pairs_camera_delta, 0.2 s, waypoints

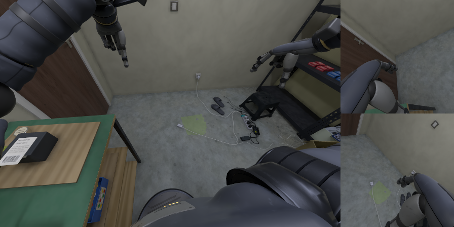R 362 -139 423, 0 65 76, -37 -71 61, 96, tips 15 -12 123, 24 105 124, 6 106 125, -10 40 66, -21 39 60. L -180 -218 442, 0 65 76, 37 71 -61, 96, tips 15 12 123, 23 -106 124, 6 -106 125, -10 -40 66, -21 -40 59. Base. Camera 529, 0 -65 -76

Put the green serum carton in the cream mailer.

R: position x=+0 y=+0 z=-2 rotation rx=+0.0 ry=+0.0 rz=+0.0 thumb thumb_x=+0 thumb_y=+0 thumb_z=+0 index index_x=+0 index_y=+0 index_z=+0 middle middle_x=-1 middle_y=+0 middle_z=+0 ring ring_x=+0 ring_y=+0 ring_z=+0 little little_x=+0 little_y=+0 little_z=+0 | L: position x=-1 y=+1 z=-2 rotation rx=+0.1 ry=+0.1 rz=+0.0 thumb thumb_x=+0 thumb_y=+0 thumb_z=+0 index index_x=-1 index_y=+0 index_z=+0 middle middle_x=+0 middle_y=+0 middle_z=+0 ring ring_x=+0 ring_y=+0 ring_z=+0 little little_x=+0 little_y=+0 little_z=+0 | base forward=+0 left=+0 turn_left=+3.9
